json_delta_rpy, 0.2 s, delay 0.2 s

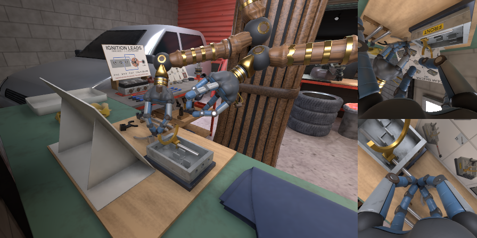R 424 -279 74, 43 21 -88, -8 -96 -27, 25, tips 0 -21 178, 15 0 175, -1 24 178, -11 0 176. L 381 -138 182, 53 -57 -63, 15 79 -59, 16, tips 0 18 178, 146 0 157, 0 -18 179, -146 0 157. Base. Camera 876 114 395, -77 -48 -42, -54 84 3

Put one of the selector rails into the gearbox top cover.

{"right": {"grip": 0.05}}
